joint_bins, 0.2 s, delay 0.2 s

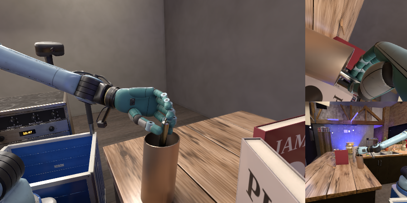R joints -81 -40 52 103 -110 29 35, 485 513 216, 94 24 -23, -27 96 -8, 13, tips 17 39 148, 25 70 149, 4 71 149, -15 66 145, -33 68 130. Camera 863 393 399, -93 24 -27, 27 96 -5

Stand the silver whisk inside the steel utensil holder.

128 128 128 128 128 128 128 0 128 128 128 128 128 128 128 128 128 128 128 128 128 128 128
